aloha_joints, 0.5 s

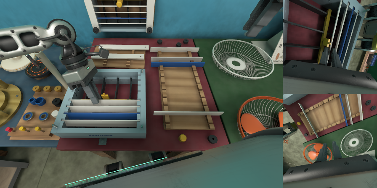R joints 121 77 -96 116 -72 110 -27, 338 -346 269, -1 0 -100, 92 -38 -1, 18. L joints 83 32 -97 95 -68 85 -40, 357 85 68, -46 -14 -88, -88 21 42, 13. Torso joints 361. Base. Head -13 57. Camera 108 -16 440, 52 -12 -84, -23 -97 0
[1.453, 0.556, -1.686, 1.664, -1.194, 1.491, -0.691, 0.12, 2.119, 1.349, -1.671, 2.017, -1.260, 1.913, -0.464, 0.16, 0.361, 0.000, 0.000, 0.000, -0.231, 1.002]

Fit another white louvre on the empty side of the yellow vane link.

[1.624, 0.625, -1.582, 1.696, -1.082, 1.662, -0.632, 0.12, 1.985, 1.252, -1.728, 2.315, -1.335, 1.765, -0.190, 0.16, 0.361, 0.000, 0.000, 0.000, -0.230, 1.001]
